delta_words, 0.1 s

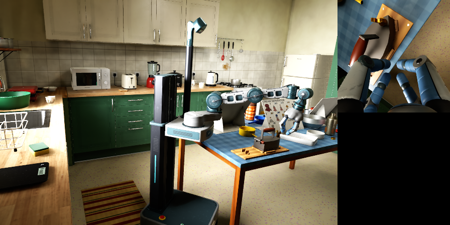R 771 457 1436, -20 96 20, 16 23 -96, 26, tips 0 -23 157, 22 0 157, 0 23 158, -22 0 157. Base. Camera 633, 1 24 97, 100 -3 0

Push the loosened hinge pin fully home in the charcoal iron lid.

R left 15 down 4 near 8 tipaway 6 ccw 16 tipright 3 open 1t500500500i499500500m500500500r500500500 B500500500
